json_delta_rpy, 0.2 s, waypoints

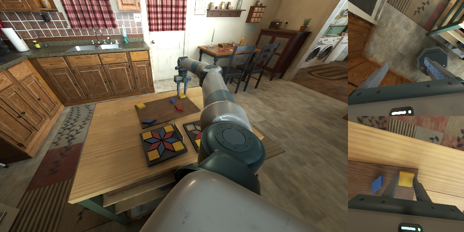R 495 -852 34, 0 0 -100, -58 -82 0, 50. L 377 438 259, 0 0 -100, 0 -100 0, 128. Base. Head -59 41. Camera 97 -73 545, 39 -64 -66, -85 -52 0

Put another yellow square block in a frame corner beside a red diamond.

{"right": {"position": {"x": -0.4, "y": 0.5, "z": 8.4}, "rotation": {"roll": 0.1, "pitch": 0.1, "yaw": 0.0}, "grip": 0.32}, "left": {"position": {"x": 0.2, "y": 0.0, "z": -0.1}}}
